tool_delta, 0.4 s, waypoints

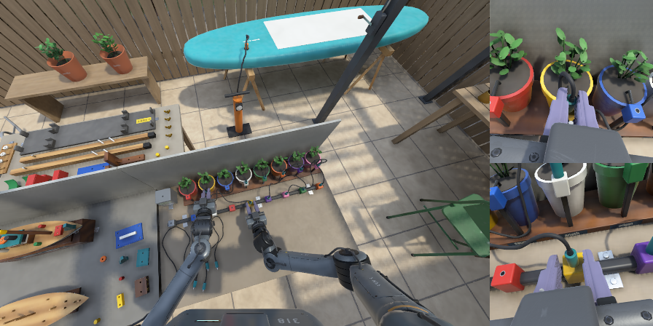R 34 895 152, -23 48 85, 97 1 25, 30. L -194 816 204, -11 50 86, 99 0 13, 13. Base. Head 0 66. Camera 954, 0 91 41, 100 0 0

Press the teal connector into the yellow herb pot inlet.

R500500500 L499500500500499500517 B500500500
